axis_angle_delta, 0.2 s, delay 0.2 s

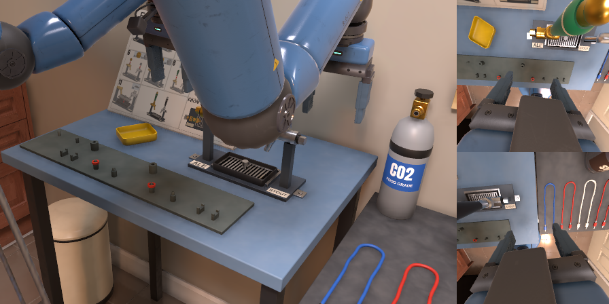R 581 -202 1070, 9 0 -100, 11 -99 1, 80. L 545 117 1063, 11 -2 -99, -12 -99 1, 80. Base. Camera -143 -435 1360, 76 46 -46, 54 -84 4

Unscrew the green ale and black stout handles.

right position: 2.0 8.3 2.5; rotation: 0.18 -0.35 0.92 5.5
left position: 5.4 -2.5 2.8; rotation: 0.14 0.14 -0.98 5.7
base: 0.0 0.0 0.0
